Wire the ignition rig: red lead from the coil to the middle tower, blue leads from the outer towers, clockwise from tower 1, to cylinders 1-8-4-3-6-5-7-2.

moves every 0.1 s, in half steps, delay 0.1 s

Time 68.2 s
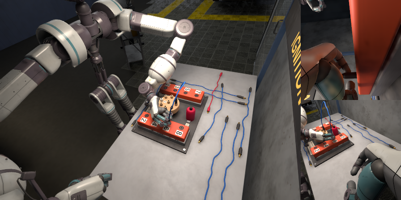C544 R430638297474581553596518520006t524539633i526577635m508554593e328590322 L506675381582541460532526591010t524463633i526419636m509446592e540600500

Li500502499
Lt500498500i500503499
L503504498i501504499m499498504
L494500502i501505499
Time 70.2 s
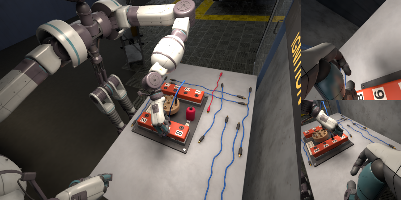C544 R431639297473581553596519520006t524539633i526577635m508554593e328590322 L501663361540592495517498598006t524461634i527423635m508446593e538570483

L552492485517488534500
L553494487516486535500
L553496487516486535500e499502498
L552500492513484532500e501516502
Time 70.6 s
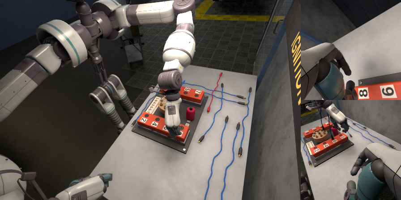C544 R431639297473581553596519520006t524539633i526577635m508554593e328590322 L511662359516598510510489599006t524461634i527423635m508446593e538565483

L552504495510480530500e503528505
L552516502507476529500e506538513
L554520506503472527500
L554526510500470522500
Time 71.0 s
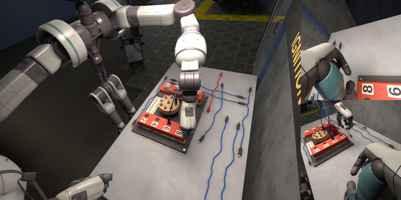C544 R431639297474581553596518520006t524539633i526577635m508554593e328590322 L521663359493598517499483599006t524461634i527423635m508446593e538570483

L553532516498468518500
L551536517495466518500
L551540519491464515500
L551544524490462514500e511524543
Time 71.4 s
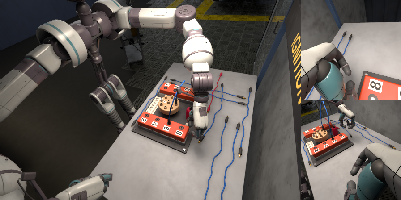C544 R431639297474581553596518520006t524539633i526577635m508554593e328590322 L531670361475596511478483596006t524461634i527423635m508446593e540578489

L550544525489462512500
L549542523489462512500
L550546525488464510500
L549546523488464510500
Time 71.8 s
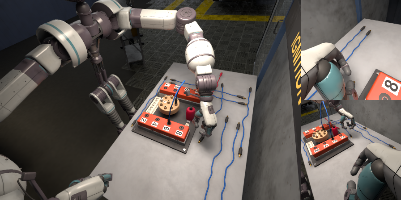C544 R431639297474581553596518520006t524539633i526577635m508554593e328590322 L542680366465593493451488586006t524461634i527423635m508446593e542586500

L547544524487464509500
L540546522488466508500e501526531
L535550518489472505500e498530523
L524548511491480504500e497534514
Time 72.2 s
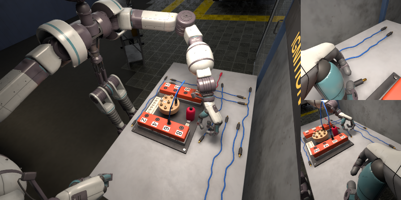C544 R431638297474581553596518520006t524539633i526577635m508554593e328590322 L550688369463590479434490574006t524461634i527423635m508446593e543590506

L515542509495488503500
L508522505
L503504501499498498500
hold
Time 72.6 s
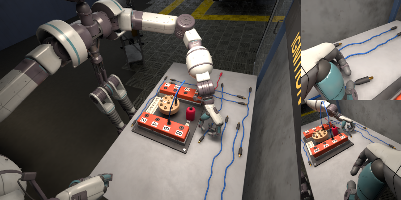C544 R431638297474581553596518520006t524539633i526577635m508554593e328590322 L553694370463589473429491570006t524461634i527423635m508446593e542596508

hold
hold
L491508489
L481514481
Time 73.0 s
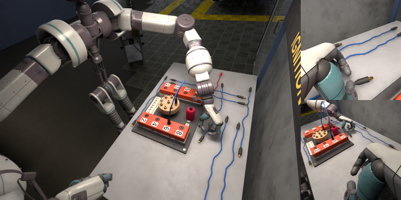C544 R431639297474581553596518520006t524539633i526577635m508554593e328590322 L553694370463589472428492569006t524461634i527423635m508446593e542596508

L473522477501498502500
L476524478
L480526484
L491524494
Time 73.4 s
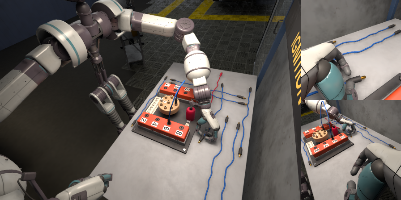C544 R431639297473581553596519520006t524539633i526577635m508554593e328590322 L547700366463589473428491569006t524461634i527423635m508446593e540601503

L497520499
L497516499
L498512501
Li499499501e499500496
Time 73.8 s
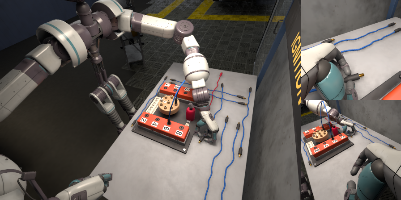C544 R431638297473581553596519520006t524539633i526577635m508554593e328590322 L547702365463589472428492569006t524461633i527423634m508446593e540603503

hold
Li499499502
Li499498502
Lt500496500i500502502
Lt500495500i500503502
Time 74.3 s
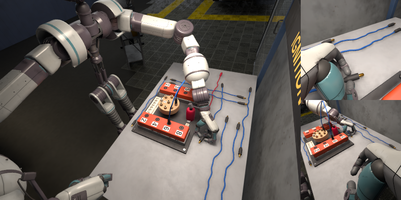C544 R431639297473581553596519520006t524539633i526577635m508554593e328590322 L547702365463589472428492569006t524461633i527423634m508446593e540603503

Li500503501
Lt500500499i500499501
Lt501489494i502510495m500500498
Lt503478487i504520488m500501496
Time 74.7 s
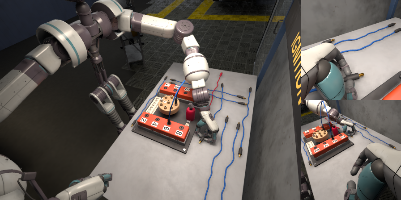C544 R431639297473581553596519520006t524539633i526577635m508554593e328590322 L547702365464589472428492569002t524458634i527425635m508446593e540603503

Lt504472483i505526484
Lm500500496
Lt505473484m501500496
Lm501500496
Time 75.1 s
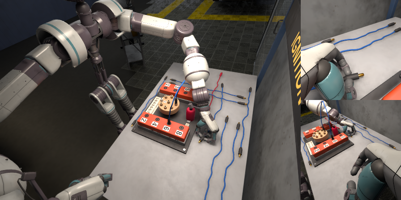C544 R431639297473581553596519520006t524539633i526577635m508554593e328590322 L547702365463589472428492569000t524455632i527427633m508446589e540603503

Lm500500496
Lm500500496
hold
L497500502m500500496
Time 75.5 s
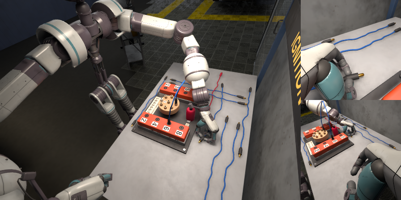C544 R431639297473581553596519520006t524539633i526577635m508554593e328590322 L547702365463589472428492569000t524455632i527427633m509446584e540603503

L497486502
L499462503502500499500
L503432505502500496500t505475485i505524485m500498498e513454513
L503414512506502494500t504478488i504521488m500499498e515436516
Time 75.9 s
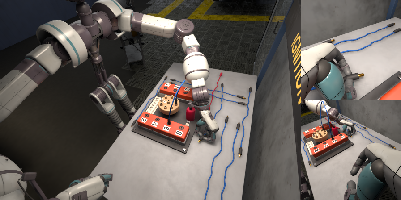C544 R431639297473581553596519520006t524539633i526577635m508554593e328590322 L547699366464589472428492569000t524455632i527427634m509446580e541601504

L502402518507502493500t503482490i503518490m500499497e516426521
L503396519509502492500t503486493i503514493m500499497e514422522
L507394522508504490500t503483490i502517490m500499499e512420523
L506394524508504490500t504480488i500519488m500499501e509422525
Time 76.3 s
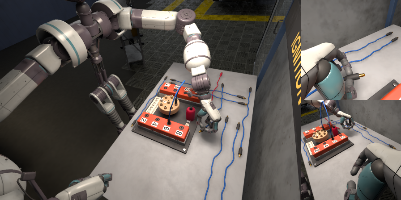C544 R431638297474581553596518520006t524539633i526577635m508554593e328590322 L548679369469592476428493569000t524455633i531427634m509444577e544587509

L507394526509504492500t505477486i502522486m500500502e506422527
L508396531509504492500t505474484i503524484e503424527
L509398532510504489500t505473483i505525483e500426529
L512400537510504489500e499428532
